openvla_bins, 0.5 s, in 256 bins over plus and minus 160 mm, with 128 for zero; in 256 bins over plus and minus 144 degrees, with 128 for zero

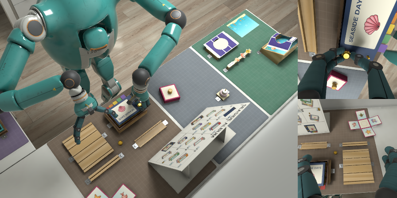R -208 123 1094, 34 83 44, -77 52 -38, 126, tips 0 -93 133, 12 92 135, -12 91 135. L -46 25 1297, -6 49 87, -74 -60 29, 11, tips 0 14 145, 12 -14 146, -12 -14 146. Base. Camera 2016, 6 -49 -87

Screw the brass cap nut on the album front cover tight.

128 128 128 128 128 128 255 128 128 128 128 128 128 128 128 128 129 128 129 125 153 173 0 128 132 129 128 125 129 128 125 129 128 128 128
